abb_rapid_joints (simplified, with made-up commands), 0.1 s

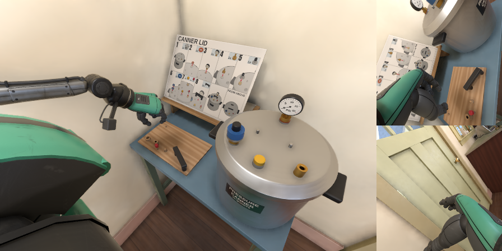R joints -35 0 41 141 31 -20 78, 365 -452 282, 96 22 -16, 23 -97 6, 96, tips 15 -12 123, 21 106 124, 4 106 125, -13 107 122, -28 104 102. L joints 73 116 -83 126 99 -32 -44, 376 432 222, 22 24 -95, -74 67 0, 16, tips 15 -25 124, 15 -69 125, 6 -43 74, -10 -40 66, -21 -39 60. Torso joints 248. Base. Head 38 38. Camera 120 53 606, 55 48 -68, 61 -79 -7
T_ROB_R: MoveAbsJ [-35.3,0.3,41.5,140.5,31.0,-20.2,78.1], v10, fine, tool0;
T_ROB_R: g_MoveTo 96.0;
T_ROB_R: Set_thumb [14.9,-12.0,123.1];
T_ROB_R: Set_index [21.1,105.6,124.2];
T_ROB_R: Set_middle [3.9,106.3,125.3];
T_ROB_R: Set_ring [-12.5,106.7,121.6];
T_ROB_R: Set_little [-28.1,104.4,102.2];
T_ROB_L: MoveAbsJ [73.5,115.8,-83.1,126.2,99.1,-32.4,-43.6], v10, fine, tool0;
T_ROB_L: g_MoveTo 16.5;
T_ROB_L: Set_thumb [14.8,-24.5,124.4];
T_ROB_L: Set_index [15.0,-68.8,125.2];
T_ROB_L: Set_middle [6.5,-43.2,73.9];
T_ROB_L: Set_ring [-9.6,-39.8,66.2];
T_ROB_L: Set_little [-21.2,-39.0,59.7];
Set_torso [248.2];
Set_base [0.0,0.0,0.0];
Set_head [37.8,37.9];

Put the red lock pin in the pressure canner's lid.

T_ROB_L: MoveAbsJ [71.1,112.7,-90.1,123.7,76.2,-23.1,-21.9], v300, fine, tool0;
T_ROB_L: g_MoveTo 16.4;
T_ROB_L: Set_thumb [14.8,-24.5,124.7];
T_ROB_L: Set_index [14.5,-69.1,125.4];
T_ROB_L: Set_middle [6.4,-43.2,74.0];
T_ROB_L: Set_little [-21.1,-39.0,59.8];
Set_base [0.1,0.0,0.0];
